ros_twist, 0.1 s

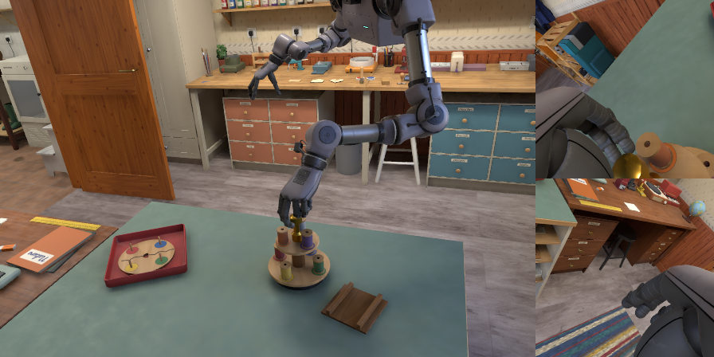R 349 -360 276, 0 0 -100, 100 0 0, 96, tips 15 -12 123, 26 105 124, 5 106 125, -16 106 122, -40 102 103. L 467 488 183, -1 -1 -100, -85 -52 1, 38, tips 14 -20 125, 23 -73 125, 5 -73 125, -11 -40 66, -27 -38 59. Base. Camera 691 1377 763, -16 -88 -45, -97 22 -9

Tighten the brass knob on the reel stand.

right_twist: {linear: {x: 0.000, y: 0.000, z: 0.000}, angular: {x: 0.00, y: 0.00, z: 0.00}}
right_gripper: {position: 0.096}
right_thumb: {thumb_x: 0.000, thumb_y: 0.000, thumb_z: 0.000}
right_index: {index_x: 0.000, index_y: 0.000, index_z: 0.000}
right_middle: {middle_x: 0.000, middle_y: 0.000, middle_z: 0.000}
right_ring: {ring_x: 0.000, ring_y: 0.000, ring_z: 0.000}
right_little: {little_x: 0.000, little_y: 0.000, little_z: 0.000}
left_twist: {linear: {x: -0.006, y: -0.007, z: 0.002}, angular: {x: -0.06, y: 0.03, z: 1.99}}
left_gripper: {position: 0.038}
left_thumb: {thumb_x: 0.000, thumb_y: 0.000, thumb_z: 0.000}
left_index: {index_x: 0.000, index_y: 0.000, index_z: 0.000}
left_middle: {middle_x: 0.000, middle_y: 0.000, middle_z: 0.000}
left_ring: {ring_x: 0.000, ring_y: 0.000, ring_z: 0.000}
left_little: {little_x: 0.000, little_y: 0.000, little_z: 0.000}
cmd_vel: {linear: {x: 0.000, y: 0.000}, angular: {z: 0.00}}
